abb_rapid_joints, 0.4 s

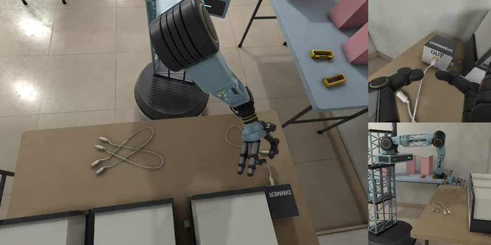R joints -14 81 35 112 -4 -71 43, 604 548 88, 70 62 -36, 69 -71 13, 23, tips 0 -24 157, 30 125 157, 0 22 160, -30 125 157. Torso joints 640. Camera 859 191 883, -38 -2 -92, -22 97 7
MoveAbsJ [-13.8,80.6,35.5,111.6,-4.0,-70.9,43.2], vmax, fine, tool0;
g_MoveTo 22.5;
Set_thumb [0.0,-24.1,157.3];
Set_index [30.3,124.7,157.0];
Set_middle [0.0,21.7,160.0];
Set_ring [-30.3,124.6,157.1];
Set_torso [640.0];

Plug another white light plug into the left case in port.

MoveAbsJ [-8.9,79.7,29.8,113.2,-27.2,-62.7,49.0], vmax, fine, tool0;
g_MoveTo 23.0;
Set_thumb [0.0,-24.9,157.4];
Set_index [30.3,124.7,157.1];
Set_middle [0.0,21.8,159.9];
Set_ring [-30.3,124.8,157.0];
